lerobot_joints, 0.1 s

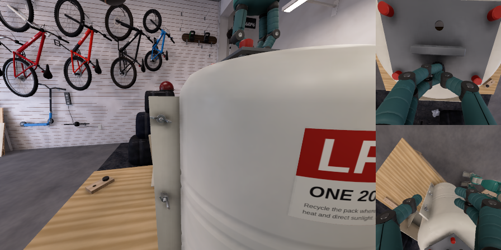R joints 118 54 -69 59 -79 113 27, 563 -229 1190, 1 1 -100, -99 -12 -1, 60, tips 0 -39 146, 12 38 146, -12 37 147. L joints 117 51 -69 80 108 -103 13, 507 104 1151, 2 -4 -100, -69 72 -4, 0, tips 0 0 142, 12 -1 144, -12 1 144. Torso joints 462. Base. Head 34 12. Camera 184 53 1063, 81 55 -21, 56 -83 0
{"right_j1.pos": 117.7, "right_j2.pos": 54.2, "right_j3.pos": -69.0, "right_j4.pos": 58.6, "right_j5.pos": -78.8, "right_j6.pos": 112.6, "right_j7.pos": 27.2, "right_grip.pos": 47, "right_thumb_x.pos": 0.0, "right_thumb_y.pos": -39.2, "right_thumb_z.pos": 145.8, "right_index_x.pos": 11.5, "right_index_y.pos": 37.6, "right_index_z.pos": 146.4, "right_middle_x.pos": -11.5, "right_middle_y.pos": 37.3, "right_middle_z.pos": 146.8, "left_j1.pos": 117.0, "left_j2.pos": 50.6, "left_j3.pos": -69.3, "left_j4.pos": 80.1, "left_j5.pos": 107.8, "left_j6.pos": -103.3, "left_j7.pos": 12.6, "left_grip.pos": 0, "left_thumb_x.pos": 0.0, "left_thumb_y.pos": -0.4, "left_thumb_z.pos": 141.9, "left_index_x.pos": 11.5, "left_index_y.pos": -1.1, "left_index_z.pos": 143.9, "left_middle_x.pos": -11.5, "left_middle_y.pos": 0.8, "left_middle_z.pos": 143.9, "t1.pos": 462.1, "forward.pos": 0.0, "left.pos": 0.0, "turn_left.pos": 0.0, "pan.pos": 34.4, "tilt.pos": 11.9}

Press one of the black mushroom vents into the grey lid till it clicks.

{"right_j1.pos": 117.8, "right_j2.pos": 54.1, "right_j3.pos": -69.0, "right_j4.pos": 58.5, "right_j5.pos": -78.8, "right_j6.pos": 112.6, "right_j7.pos": 27.1, "right_grip.pos": 47, "right_thumb_x.pos": 0.0, "right_thumb_y.pos": -39.4, "right_thumb_z.pos": 145.8, "right_index_x.pos": 11.5, "right_index_y.pos": 37.1, "right_index_z.pos": 146.4, "right_middle_x.pos": -11.5, "right_middle_y.pos": 37.7, "right_middle_z.pos": 146.8, "left_j1.pos": 116.2, "left_j2.pos": 50.9, "left_j3.pos": -69.4, "left_j4.pos": 81.0, "left_j5.pos": 107.5, "left_j6.pos": -102.7, "left_j7.pos": 12.8, "left_grip.pos": 0, "left_thumb_x.pos": 0.0, "left_thumb_y.pos": -22.0, "left_thumb_z.pos": 126.9, "left_index_x.pos": 11.5, "left_index_y.pos": 16.2, "left_index_z.pos": 133.4, "left_middle_x.pos": -11.5, "left_middle_y.pos": 19.0, "left_middle_z.pos": 132.5, "t1.pos": 461.7, "forward.pos": 0.1, "left.pos": 0.0, "turn_left.pos": 0.0, "pan.pos": 34.4, "tilt.pos": 11.9}
